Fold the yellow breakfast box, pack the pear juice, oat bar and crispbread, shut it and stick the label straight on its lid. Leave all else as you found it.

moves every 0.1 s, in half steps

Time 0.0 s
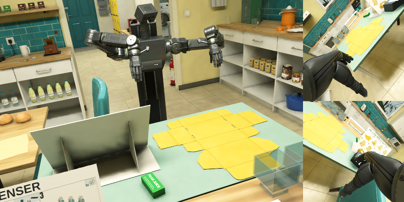C523 R472606583500600500506500400081t513490603i518589604m503590605r489590602l476588586e403555644 L583610625500600500494500600081t513510603i518411604m503410605r489410602l476412586e610595711

R498498502 L498498502
R498496502 L498496502
R498488502e502492500 L498488502e500488500
R498478502e502480498 L498476502e500476500
R498464502e502466498 L498464502e500462500
R498454502e502454498 L498452502e500450500
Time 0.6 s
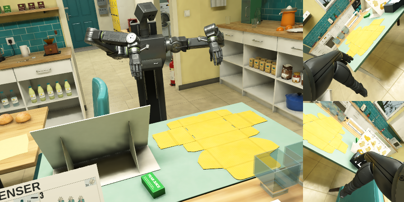C523 R472602583500600500506500400081t513490603i518589604m503590605r489590602l476588586e404552644 L584606625500600500494500600081t513510603i518411604m503410605r489410602l476412586e610593711

R496442503e502446500 L496442503e500442498
R498432502e502442502 L496430503e499434496
R498432502e502442502 L498432502e500434498
R498436502e502444500 L498436502e500436498
R496440501e502444498 L498442502e500440498
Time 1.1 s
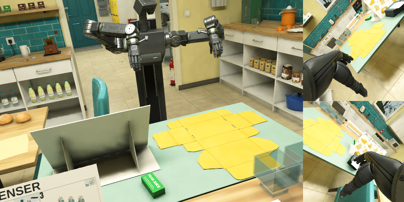C523 R472590583500600500506500400081t513490603i518589604m503590605r489590602l476588586e404541644 L584594625500600500494500600081t513510603i518411604m503410605r489410602l476412586e610581711

R496442501e500444498 L498442500e500440498
R496440501e502442498 L496440503e500438498
R498440502e502442500 L496438503e500438500
R498442502e502444500 L496440503e500440500
R498444502e502446498 L498442502e500442500
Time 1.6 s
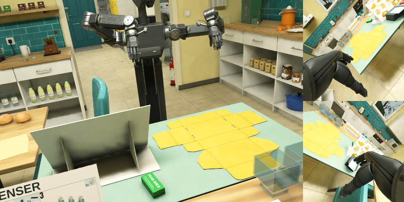C523 R472579583500600500506500400081t513490603i518589604m503590605r489590602l476588586e404530644 L583584625500600500494500600081t513510603i518411604m503410605r489410602l476412586e610570711

R498442502e502444498 L498442502e500440500
R498440502e502442498 L498440502e500438500
R496438503e502440500 L498438502e500438500
R496440503e502442500 L498438502e500438498
R496444503e502444498 L498442502e500442498
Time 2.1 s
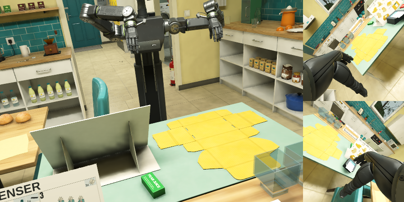C523 R472567583500600500506500400081t513490603i518589604m503590605r489590602l476588586e404518644 L584571625500600500494500600081t513510603i518411604m503410605r489410602l476412586e610558711

R498442502e502444498 L496440503e500440498
R498440502e502444498 L496440503e500438500
R498440502e502444500 L496440503e500438500
R496444503e502446500 L498444502e500442500
R496446503e502448498 L498444502e500444498
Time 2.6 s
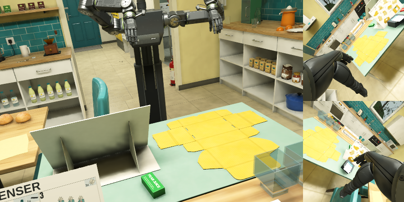C523 R472556583500600500506500400081t513490603i518589604m503590605r489590602l476588586e404507644 L583560625500600500494500600081t513510603i518411604m503410605r489410602l476412586e610547711

R498444502e502446498 L498444502e500442498
R498446502e502446498 L498446502e500444500
R498454502e501448496 L496454503e500448502
R496466503e501458496 L496464503e500460502
R496478503
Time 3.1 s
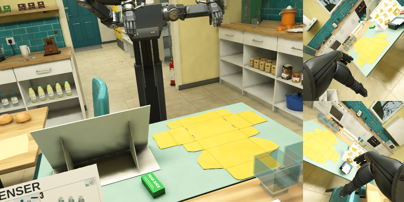C523 R472547583500600500506500400081t513490603i518589604m503590605r489590602l476588586e404497644 L583551625500600500494500600081t513510603i518411604m503410605r489410602l476412586e610537711

hold
hold
hold
L498496502 B501500501
B505501503
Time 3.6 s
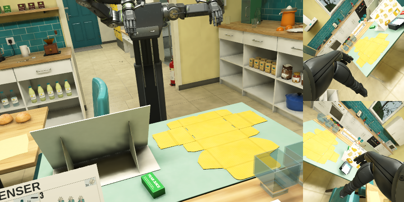C523 R472546583500600500506500400081t513490603i518589604m503590605r489590602l476588586e403495644 L583550625500600500494500600081t513510603i518411604m503410605r489410602l476412586e610536711

B511502507
B519503512
B526503517
B533504521
B539506525
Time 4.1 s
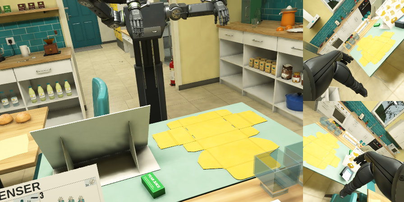C523 R483546571500600500512500401081t513490603i518589604m503590605r489590602l476588586e410495629 L592550618500600500488500599081t513510603i518411604m503410605r489410602l476412586e613536707

B545507528
B550508531
B553508534
B556509536
B558510538
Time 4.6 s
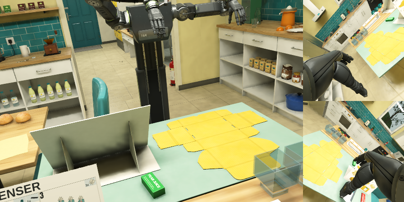C523 R508546545500600500524500403081t513490603i518589604m503590605r489590602l476588586e428495597 L611550606500600500476500597081t513510603i518411604m503410605r489410602l476412586e621536697

B560510538
B560510538
B559509537
B556509537
B553508535
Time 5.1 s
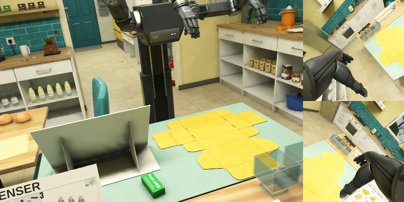C523 R540546521500600500537500407081t513490603i518589604m503590605r489590602l476588586e454495561 L634550595500600500463500593081t513510603i518411604m503410605r489410602l476412586e631536687

B550508532
B546507529
B541506526
B535505522
B528504518
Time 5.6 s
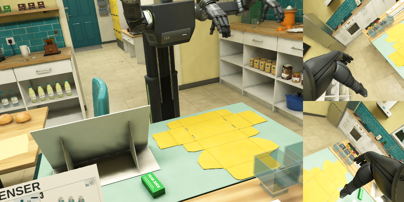C523 R565546507500600500545501411081t513490603i518589604m503590605r489590602l476588586e476495537 L651550589500600500455500589081t513510603i518411604m503410605r489410602l476412586e640536680

B521503513
B513502509
B506501504
hold
hold
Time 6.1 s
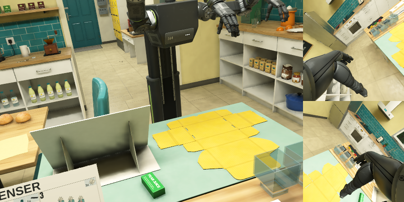C523 R570546504500600500547500412081t513490603i518589604m503590605r489590602l476588586e482495530 L654550588500600500453500588081t513510603i518411604m503410605r489410602l476412586e643537678

hold
hold
hold
hold
hold
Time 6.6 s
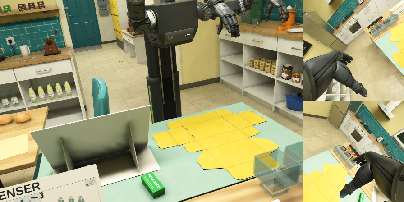C523 R570546504500600500547500412081t513490603i518589604m503590605r489590602l476588586e483495530 L655550588500600500453500588081t513510603i518411604m503410605r489410602l476412586e643536678

hold
R496500503502500498500
R502510512511502492500
R512524530527508481500e496518489
R524542557553516466500e489532482
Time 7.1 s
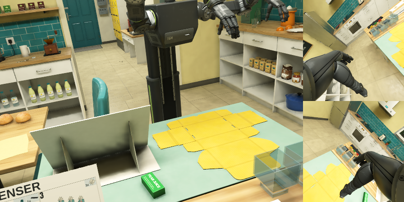C523 R572548507505600508546504411081t513490603i518589604m503590605r489590602l476588586e482496530 L654550588500600500453500588081t513510603i518411604m503410605r489410602l476412586e643536678

R536550585582530449500e479548475
R544548608614546435500e468566469
R548530621645564425500e457582467
R547500615677586423500e445596467
R538468587706606428500e436610471
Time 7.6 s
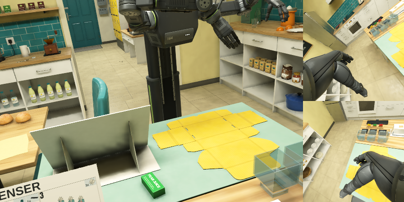C523 R583553530558550564528562427081t513490603i518589604m503590605r489590602l476588586e476508524 L654550588500600500453500588081t513510603i518411604m503410605r489410602l476412586e643536678

R523448537735624437500e423622477
R497448474757634447500e417624489
R465476409775642458500e407628501
R426528361787644468500
R386594342792646472500
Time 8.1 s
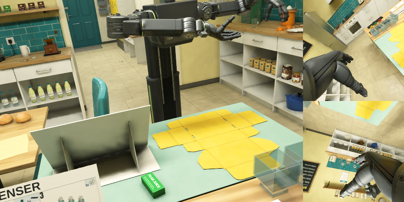C523 R581545517589464473545572554081t513490603i518589604m503590605r489590602l476588586e460530522 L654550588500600500453500588081t513510603i518411604m503410605r489410602l476412586e643536678

R348658357786648475500
R319706397770652477500
R298732451749654483500
R290732508722654492500
R293712556693648502500
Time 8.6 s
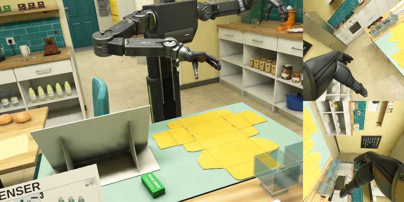C523 R544588501522573436597475504081t513490603i518589604m503590605r489590602l476588586e440547532 L654550588500600500453500588081t513510603i518411604m503410605r489410602l476412586e643536678

R309676589663636511500
R330638606631620519500
R360598603602600522500
R392566589575576523500
R428540562550552517500
